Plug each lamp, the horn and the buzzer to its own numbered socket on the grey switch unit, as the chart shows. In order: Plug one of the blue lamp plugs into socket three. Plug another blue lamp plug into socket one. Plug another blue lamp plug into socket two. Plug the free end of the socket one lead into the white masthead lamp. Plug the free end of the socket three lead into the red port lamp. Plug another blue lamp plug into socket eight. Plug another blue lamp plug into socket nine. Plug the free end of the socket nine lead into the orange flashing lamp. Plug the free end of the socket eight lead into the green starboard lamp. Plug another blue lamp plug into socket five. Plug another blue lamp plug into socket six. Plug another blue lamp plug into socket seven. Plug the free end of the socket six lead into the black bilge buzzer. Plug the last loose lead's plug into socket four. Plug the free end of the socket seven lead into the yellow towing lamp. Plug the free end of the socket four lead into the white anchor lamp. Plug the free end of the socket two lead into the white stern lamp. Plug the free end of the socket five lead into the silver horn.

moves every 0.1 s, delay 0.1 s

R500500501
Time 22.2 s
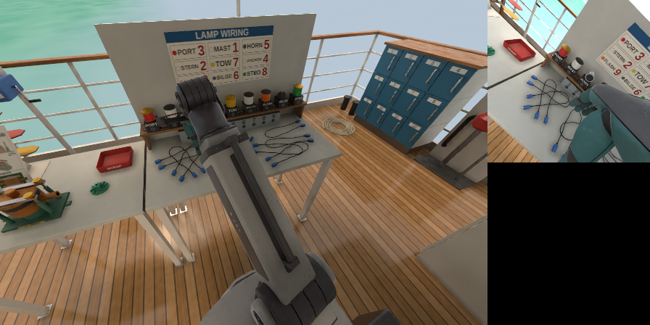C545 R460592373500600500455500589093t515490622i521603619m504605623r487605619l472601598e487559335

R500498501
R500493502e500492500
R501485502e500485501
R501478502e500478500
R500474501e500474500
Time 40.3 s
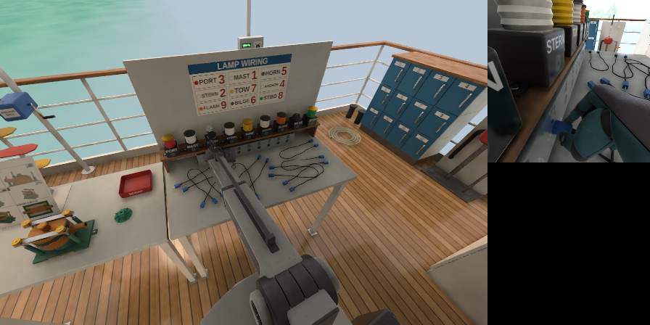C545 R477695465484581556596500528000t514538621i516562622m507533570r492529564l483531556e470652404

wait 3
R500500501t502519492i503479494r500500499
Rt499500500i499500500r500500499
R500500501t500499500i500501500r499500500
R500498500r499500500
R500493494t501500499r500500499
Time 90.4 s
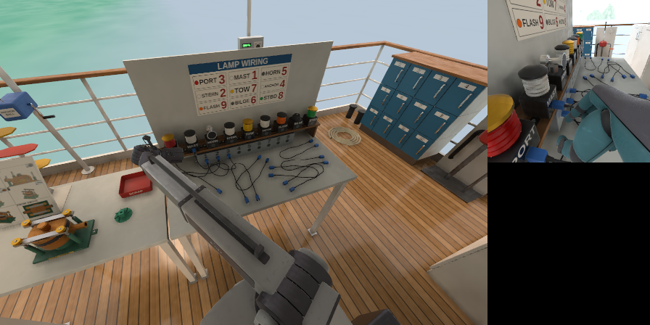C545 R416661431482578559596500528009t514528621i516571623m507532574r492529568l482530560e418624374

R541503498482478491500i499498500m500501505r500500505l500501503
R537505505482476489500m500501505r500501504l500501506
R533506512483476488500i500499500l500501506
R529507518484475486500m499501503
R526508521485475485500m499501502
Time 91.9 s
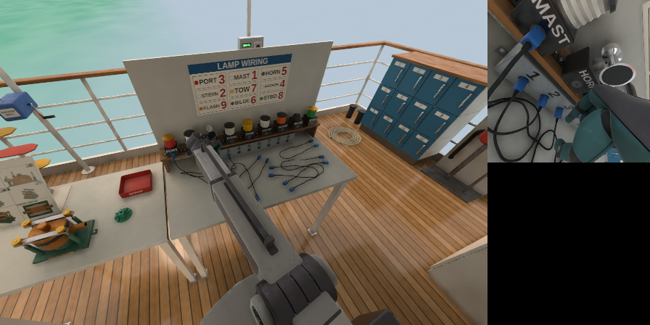C545 R465674444546589503493500600014t515525622i515570623m506536587r491532578l482532570e461627393

R532515509505476481500
R533515509506478482500
R532514508506483486500
R529512508505488491500
R522509507
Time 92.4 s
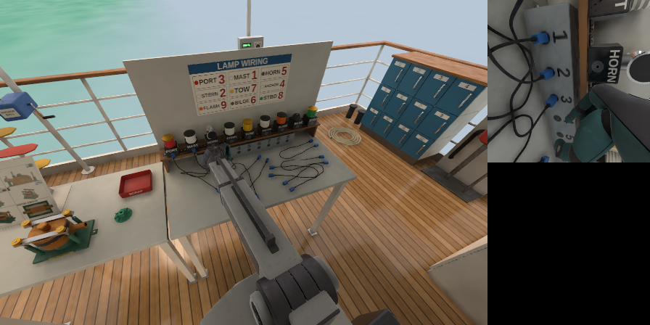C545 R483680450566568533454500589014t515525622i515570623m506536587r491532578l482532570e476641388

R514506505501498499500
R507503503
hold
hold
hold
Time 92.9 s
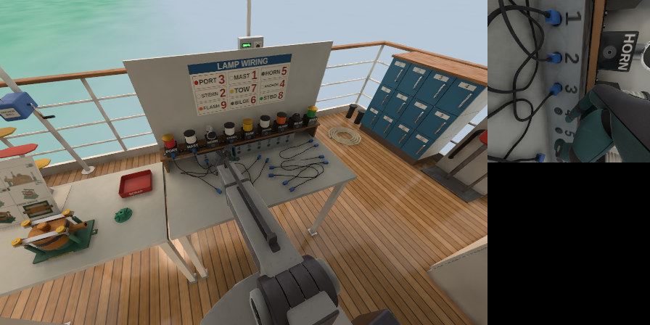C545 R489683452566564539449500586014t515525622i515570623m506536587r491532578l482532570e482644388

B500499500
B500494500
B499487500
R502501501 B498479500
B497472500
B496466500
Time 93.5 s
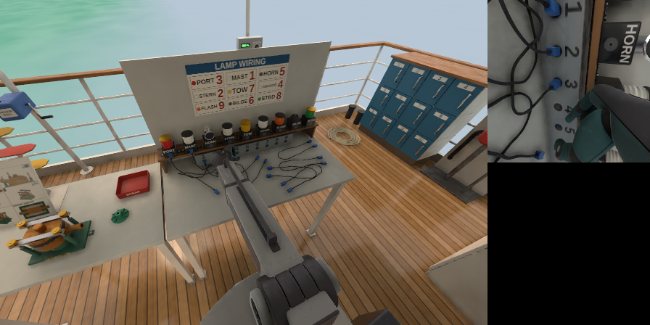C545 R490683452566564539450500586014t515525622i515570623m506536587r491532578l482532570e483644388

B496460500
B495454500
B495448500
B494443500
B494439500
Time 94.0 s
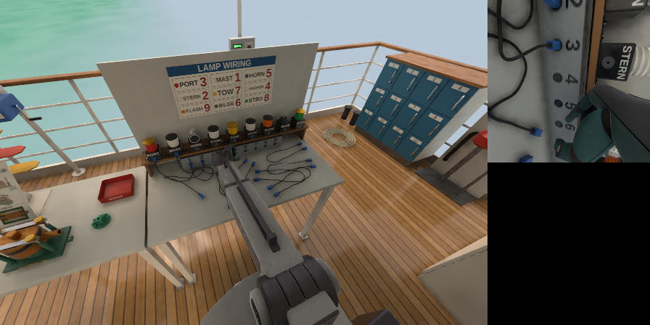C545 R490683452566564539450500586014t515525622i515570623m506536587r491532578l482532570e483644388

B493436500
B493433501
B493431501
B493430500
B492430500
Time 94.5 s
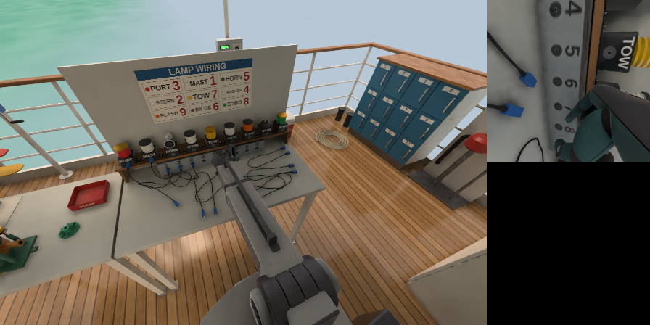C545 R489683452566564539449500586014t515525622i515570623m506536587r491532578l482532570e482644388

B492430500
B493431500
B493432500
B493435500
B494438500
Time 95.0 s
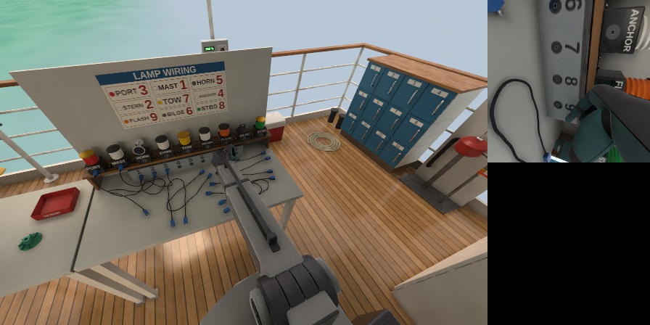C545 R489683452566564539449500586014t515525622i515570623m506536587r491532578l482532570e482644387

B494442500
B494447500
B495452500
B496458501
B496464501
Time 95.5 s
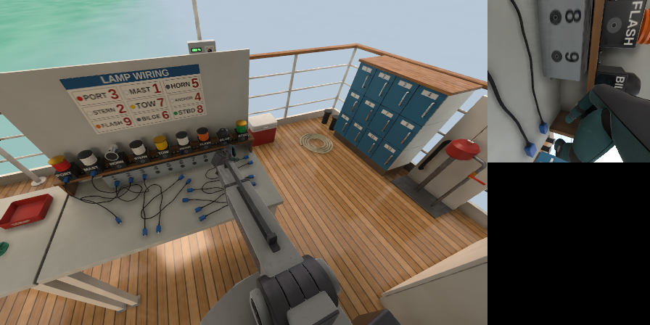C545 R489683452566564539449500586014t515525622i515570623m506536587r491532578l482532570e482644387

B497470500
B498477500
B498484500
B499492500
hold
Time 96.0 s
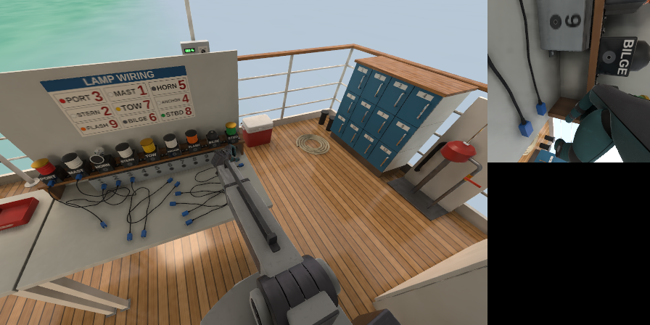C545 R489683452566564539449500586014t515525622i515570623m506536587r491532578l482532570e482644387

hold
hold
hold
R503511501
R505523502500501500500
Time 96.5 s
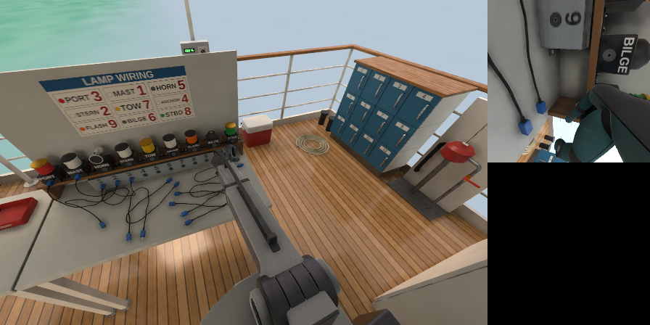C545 R489683452566564539449500586014t515525622i515570623m506536587r491532578l482532570e482644387

R506532503
R506535503500501500500
R505532502500501500500
R504526501
R502518501499501501500
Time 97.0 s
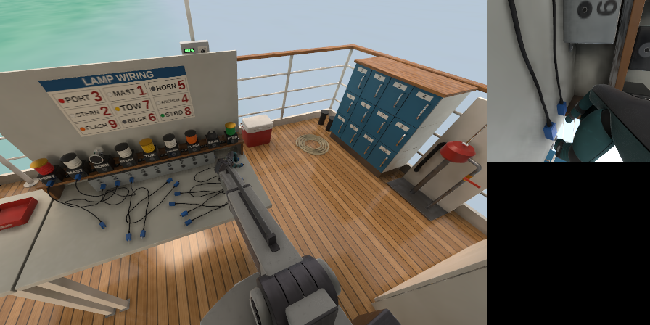C545 R492698453567564538451500587014t515525622i515570623m506536587r491532578l482532570e484657389

R501510501
hold
R500501500
hold
hold
Rt500501500i500495499
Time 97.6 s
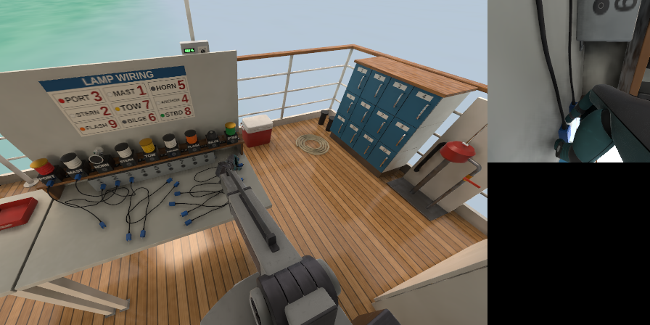C545 R493704453567565537452500588014t515525622i515570623m506536587r491532578l482532570e484661390

Rt500504500i501492499
Ri500494499
Rt500504500i500499500
Rt500504500
hold
Rt500504500i500499500
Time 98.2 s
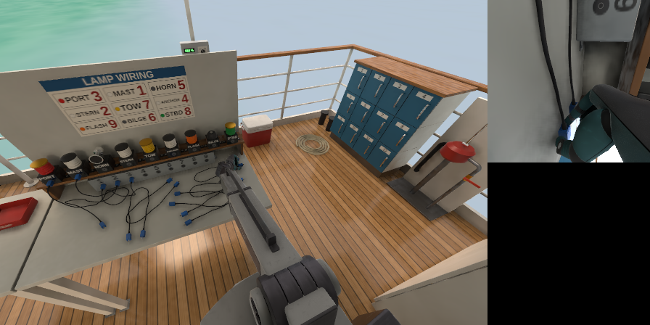C545 R493704453567565537452500588006t515529622i515565622m506537587r491532578l482532570e484661390

Rt500504500
Rt500504500i500498500
Rt500504500i501497499
Ri501496499
Rt500500499i500499500
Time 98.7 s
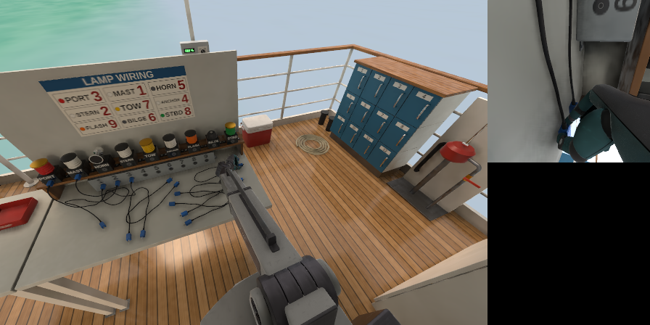C545 R493704453567565537452500588001t515534622i516564622m506537587r491532578l482532570e484661390

Rt502514494i502486497m500499498r500499498l500500499
Rt504528486i505471490m500498496r500499496l501499497
Rt505535479i507462482m500498496l502499496
Ri507464483m500498496r500499496l502500496
R500499501t506537478i508463481m500498496r500499496l502500496
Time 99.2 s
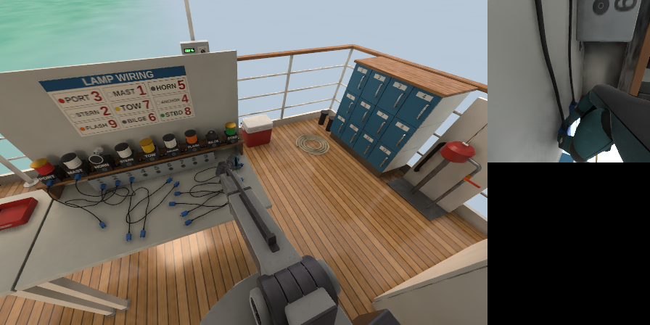C545 R493704453567565537452500588000t515536621i516560622m506535584r492531575l483531567e484661390

R499493500t506537479m500498496r500499496l501499496
R496484499500499500500m501499496r500499496l501499496
R487475494500493499500m501499496r500499496l500499496
R477469489500487499500m501499496r500499496
R470469485501481500500m500499496r500499496l500500498
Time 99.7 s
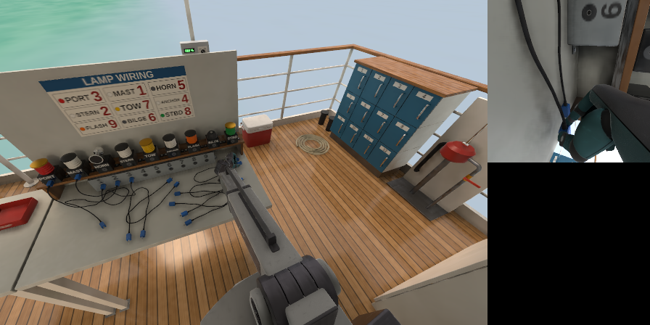C545 R490697452566564540448500586000t515536621i516561622m507533578r492529570l484530560e483656388

R467474483501476500500m500499496r500499496l500501498
R466481482500472500500
R466486481500471500500m500500497r500500496
R468490482501472500500
R470493483501474500500
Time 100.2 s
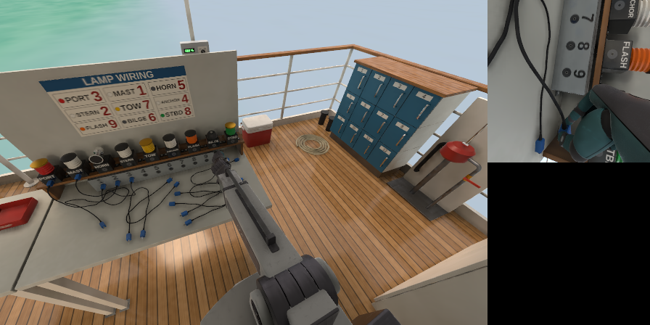C545 R472685443543563564417500556000t515537621i516561622m507532573r492528566l483531557e485645376

R471496483500474500500m500501498r500501498
R471499482500473500500
R469502481500472501500
R467505481500472501500
R464509482500472501500
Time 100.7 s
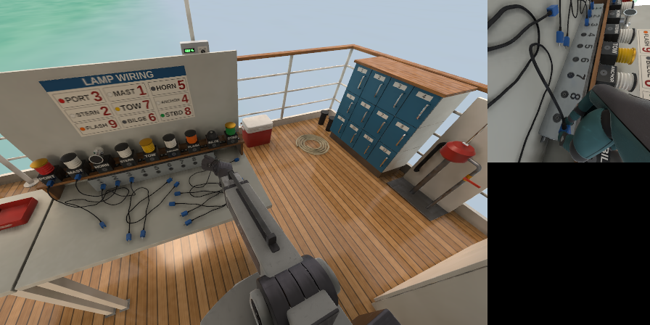C545 R454683433509562578401501510000t515537621i516560622m507533570r492529564l483531557e488644372

R462513484500473501500
R465516491500477501500
R470519501499484501500
R478517507499490501500
R487512509
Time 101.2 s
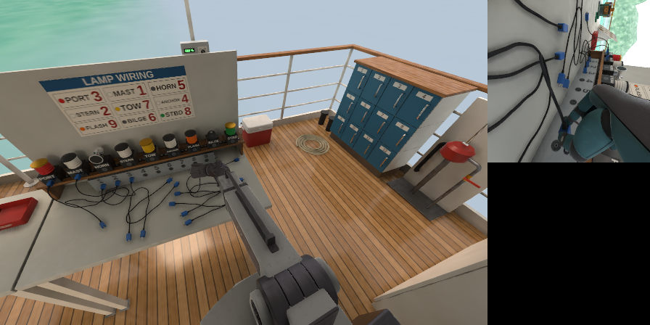C545 R435689427476561575405501469000t515536621i516560622m507533570r492529564l483531557e483650378

R494506507
R498503504
hold
R501500501
hold
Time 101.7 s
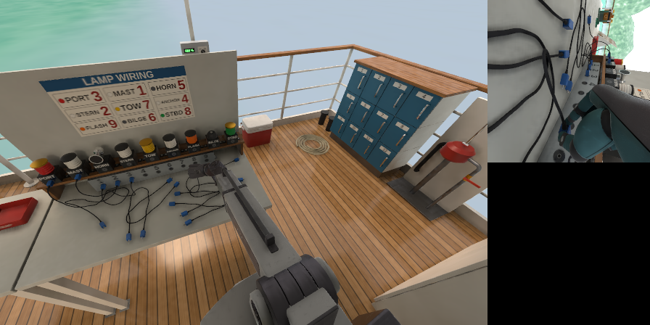C545 R431692430473561574406500465000t515536621i516560622m507533570r492529564l483531557e481653382

Rt508537478
hold
hold
R501501500
hold
hold
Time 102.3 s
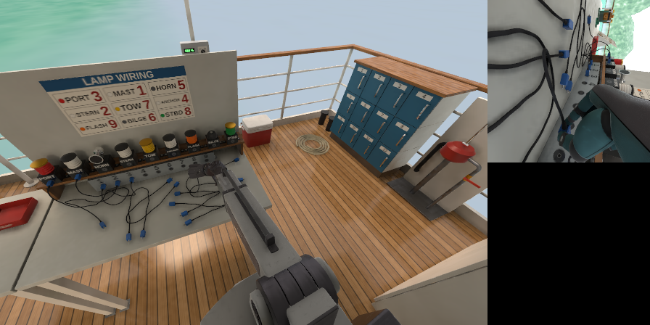C545 R431693429473561574406500465000t515536621i516560622m507533570r492529564l483531557e481653382

hold
R500502509499498500500
R500505516499497500500
R499506520499496499500
R499506519499496499500
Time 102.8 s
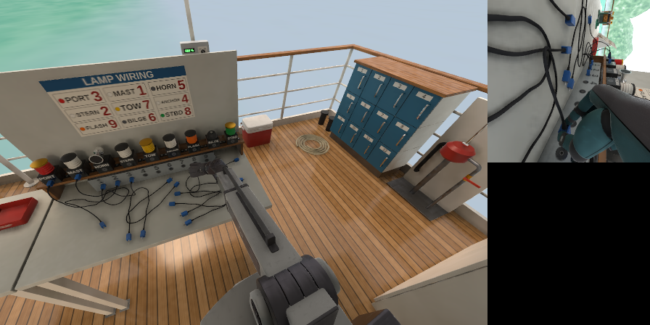C545 R431694433471562573407500463000t515536621i516560622m507533570r492529564l483531557e481654386

R499504519499496500500
R498503518499497500500
R497501514500498500500
R498500510
R498500507
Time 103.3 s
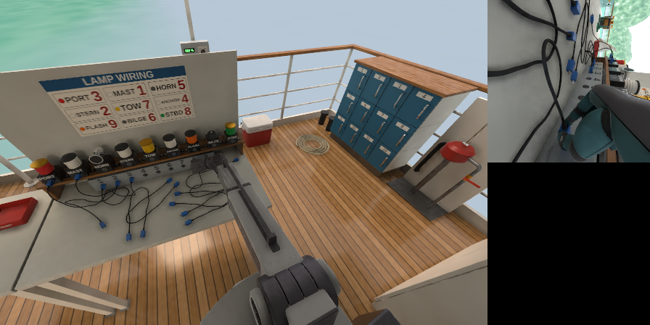C545 R430696442467563570410500457000t516536621i516560622m507533570r492529564l483531557e480656398

R499500506
R499500504
R499500503
hold
hold
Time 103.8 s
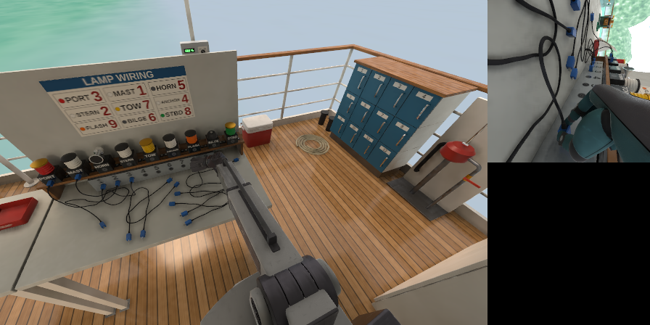C545 R429695444467563570410500457000t517536621i516560622m507533570r492529564l483531557e479656400

hold
R500501504
R501501505
R501501506
R500501507
R500501508
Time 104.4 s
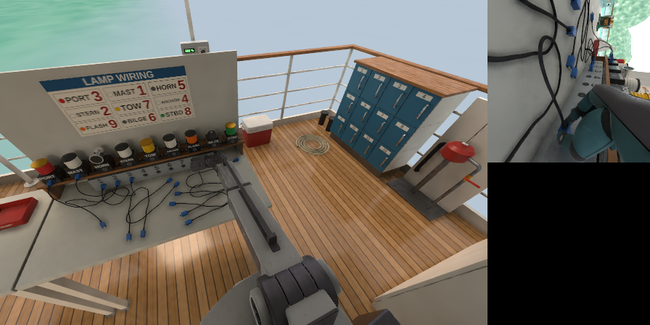C545 R429695444467563570410500457000t517537621i516561622m507533570r492529564l483531557e479656401

R499501508
R499501509t504536479
R498501510
R498502511
R498502510
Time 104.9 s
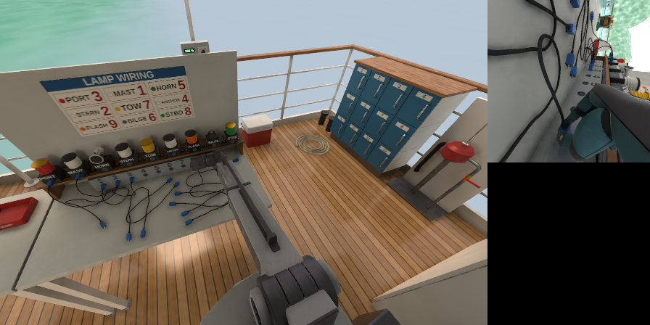C545 R428695446466563570410500457000t517537621i516561622m507533570r492529564l483531557e479656403

hold
R499502508
R500503505
R501503503
R501502501
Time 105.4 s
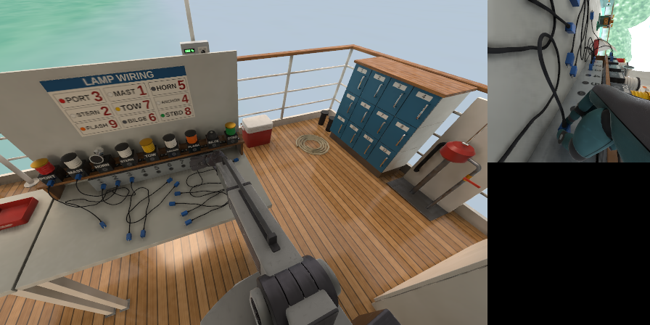C545 R428695446467563570410500457000t518538621i516562622m507533570r492529564l483531557e479656403

R501502500
hold
hold
hold
Rt502519491i504479493
R500501502t501500500i500501500r500500501
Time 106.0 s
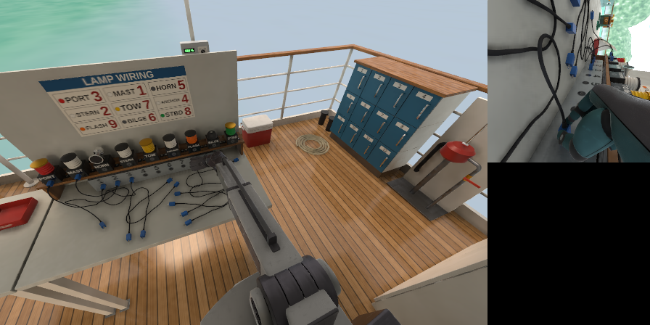C545 R428695445467563570410500457000t517538621i516562622m507533570r492529564l483531557e479656402

Rt500499500r500500501
R501499500i499500500r500500499
R504494495t499499500i499499500r500500499
R509487490500502500500t500499500i499500500
R517480484500510500500t500495499i499503500m500500501r499500500
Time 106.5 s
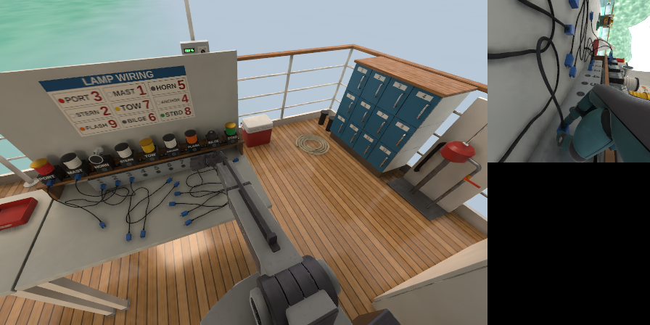C545 R430694444467563571409500458000t517536621i516565623m507533570r492529565l483531557e479655401

R525477481500519500500t499490500i499508500m500502505r499500503l499501504
R529478481500526500500t499490500i500507500m499501510l500500508
R530482484499530500500t499493501i500504500m499502512r500502509l500500510
R526486488500530500500t499497501i501500500m499501507l500500506
R523489491500528500500i500499500m500502504r500502506l500500502
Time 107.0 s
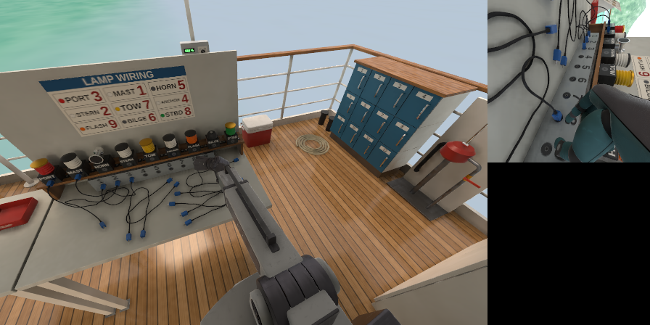C545 R444684435498564577400500497013t516525621i515571623m506534581r492530572l483531564e484645380

R520491493500525500500m500501503l500501502
R519493494501524500500m500501503r499501503l500501505
R518494495501524499500
R521495495500526499500m500501502l500501502
R525494495500531500500m500501502l500501502
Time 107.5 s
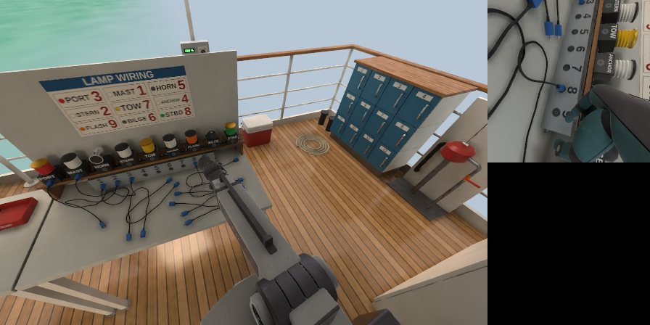C545 R456680431532564570409500541013t515525622i515570623m506536585r491532578l482532570e480641366

R529494495500534500500
R532495495501535499500m500500501l500500501
R534498494501535499500
R536501494500534499500
R536505494500530499500
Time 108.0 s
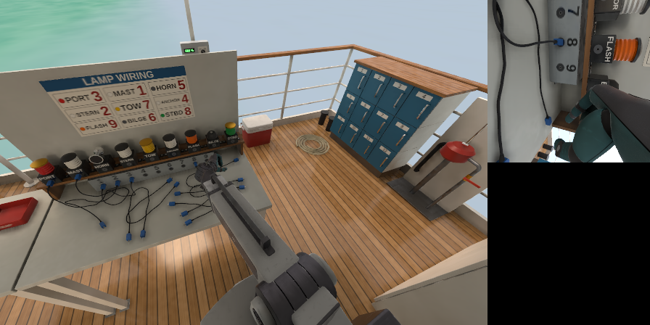C545 R474678426565565540449499586014t515525622i515570623m506536587r491532579l482532570e473639363

R534509494500523499500
R527512495500515499500
R517512498
R508510500
hold
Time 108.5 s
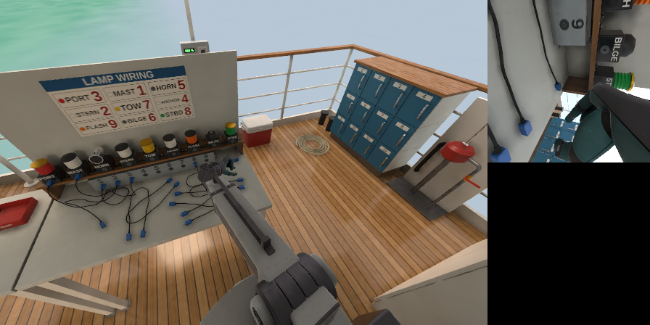C545 R488683423574564520475499597014t515525622i515570623m506536587r491532579l482532570e473643366

R501502501
hold
hold
R503511502
R506523503499501500500
R508531504
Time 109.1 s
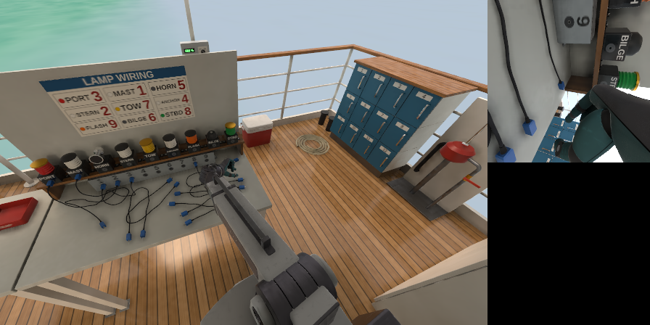C545 R489686423574564519475500597014t515525622i515570623m506536587r491532579l482532570e474645367

R508535504500501500500
R507532503
R504526502
R502517501
R501510501
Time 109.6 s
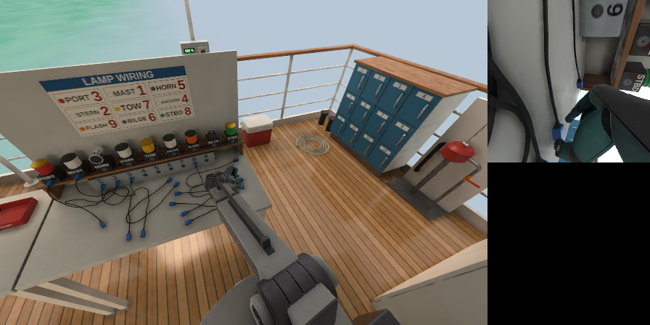C545 R493702425575564518477500597014t515525622i515570623m506536587r491532579l482532570e476659369

hold
hold
hold
Rt500504500i500497500
Rt500505500i500496500
Rt500505500i500496500
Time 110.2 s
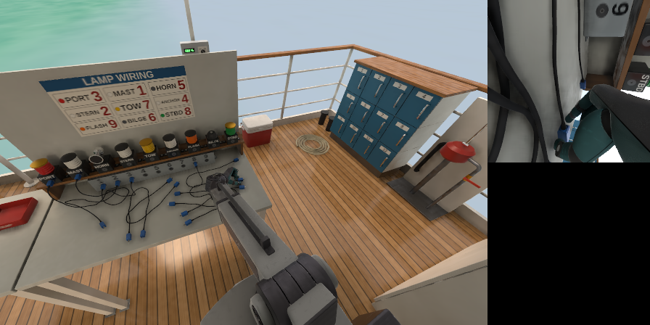C545 R493704425575564518476500597013t515525622i515570623m506536587r491532579l482532570e476661369

Rt500505500i501495499
Rt500504500i501495499
Rt499504500i500497500
Rt499504500i499501500
Rt500505500
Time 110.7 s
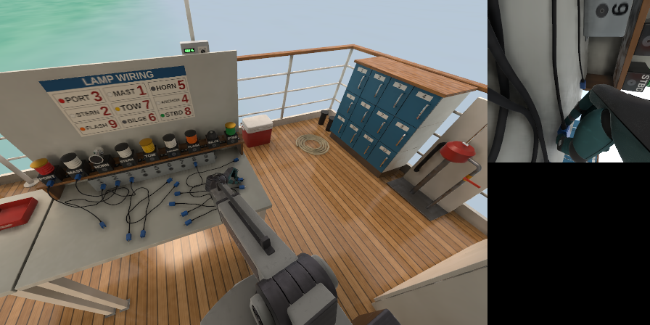C545 R493703425575564518476500597002t515532622i516563622m506536587r491532579l482532570e476661369

Ri500499500
Rt500505500i500496500
Rt501507497i501492498
Rt503521490i504478494m500499497r500499496l501500498
Rt505534480i507465485m500498496l502499496
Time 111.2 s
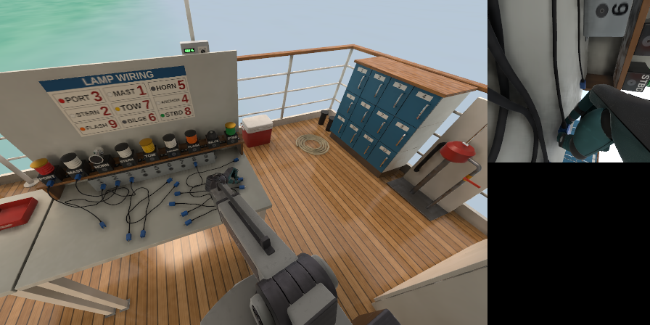C545 R493703425575564518476500597000t515536623i516564622m506536587r491532579l482532570e476661369

Rt505536478i507462482m500498496r500499496
R500501501t506537478i507461481m500498496r500499496l502499496
Rm500498496r500499496l501499496
R500497501m500498496r500499496l501499496
R499489501t507537477m500499496r500499496l501499496
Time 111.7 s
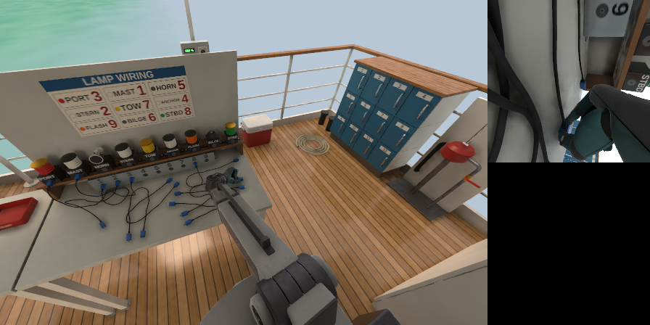C545 R493704425575564518476500597000t514538622i516562622m506534582r491530574l483531564e476661369

R494480502500496500500m500499496r500499496l501500497
R486473502500487500500m501499496r500499496l501500497
R480472503500479500500m501499496r500499496
R478477503500473499500m500499496r500499496l500501498
R476482505500469499500m500499496r500500496
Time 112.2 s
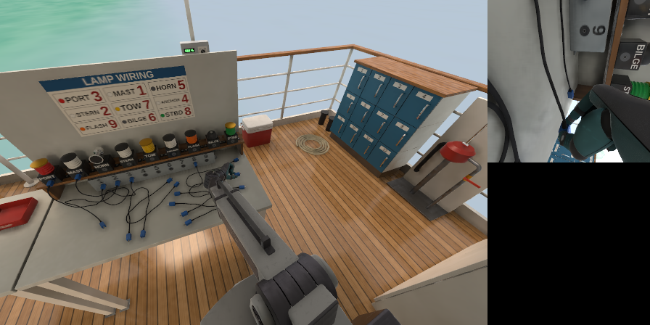C545 R487693426570564530461500592000t514538622i516562622m507533577r491529569l484530559e477652365

R475487506500467500500m500499496r500500496
R476490507500468500500
R479493506501471500500
R481495506501474501500m500501498r500500497
R484497504500477501500
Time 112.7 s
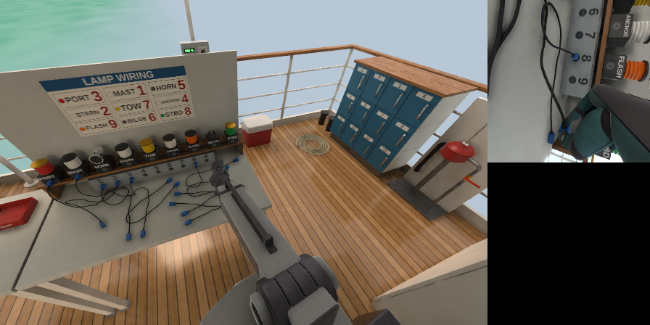C545 R473686429545563563418501557000t514538622i516562622m507532572r492529566l483531557e486646362

R487499501500479501500
R489500499501480500500
R487501498500478500500
R483504497500474500500
R480506498500470501500
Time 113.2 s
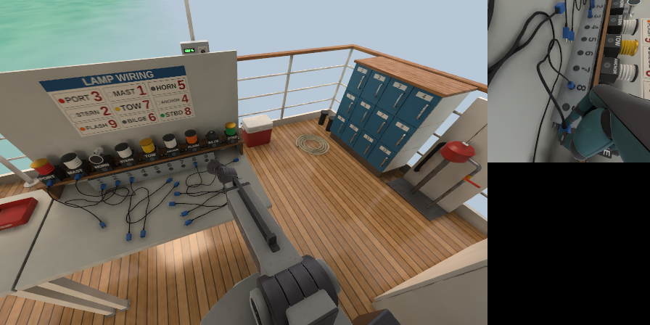C545 R465685429517562576402501521000t514538622i516562622m507533570r492529565l483531557e493645365

R477509503500469501500
R476511509500470501500
R479514515500477501500
R484514518500485501500
R489511515499493501500t509537477
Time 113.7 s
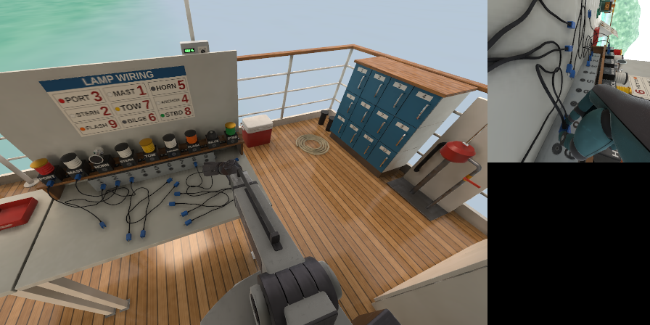C545 R451689431478561576404501471000t514538622i516562622m507533570r492529565l483531557e496650381

R494507510
R498503505
R500501502
hold
hold
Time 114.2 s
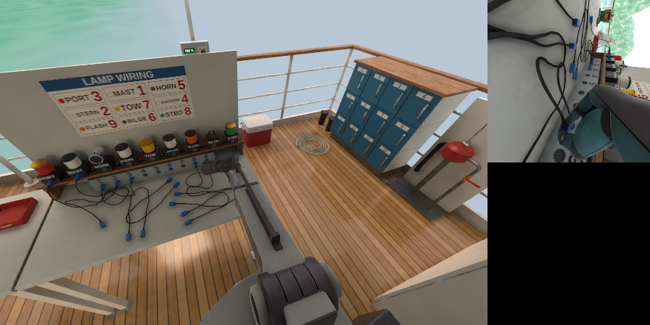C545 R448692436473562574406500466000t515538622i516562622m507533570r492529565l483531557e495653388

hold
R500503508500498500500
R500506515500497500500
R501506519500497500500
R500505519499497500500
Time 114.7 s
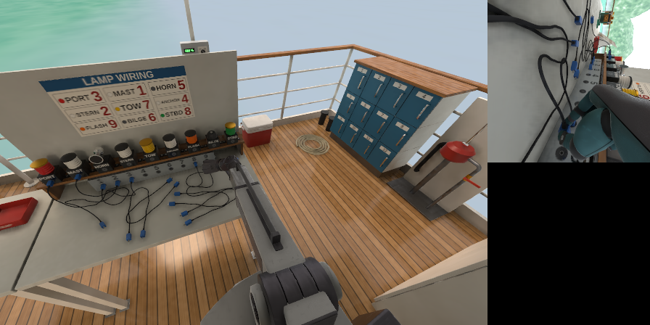C545 R448694440471561573407500463000t515538622i516562622m507533570r492529565l483531557e495654391

R499504518499497500500
R498503517500497500500
R498501514
R498500510
R498500506
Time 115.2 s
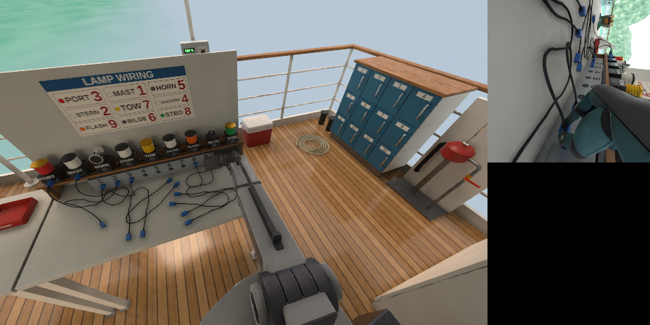C545 R447695448468562572409500459000t515538622i516562622m507533570r492529565l483531557e495656402

R498500505
R499500504
R499500503
hold
hold
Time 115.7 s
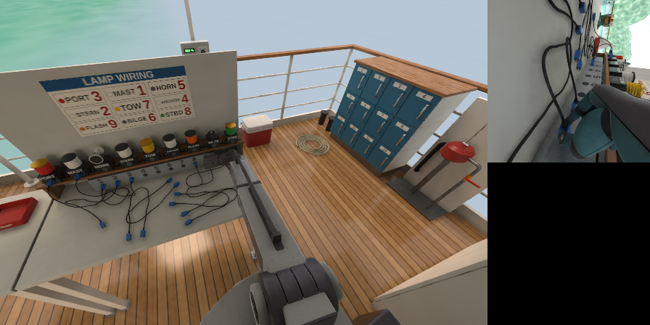C545 R446695450468562572409500459000t515538622i516562622m507533570r492529565l483531557e494656404

hold
R500501504
R501501505
R501500506
R500500506
R499501507
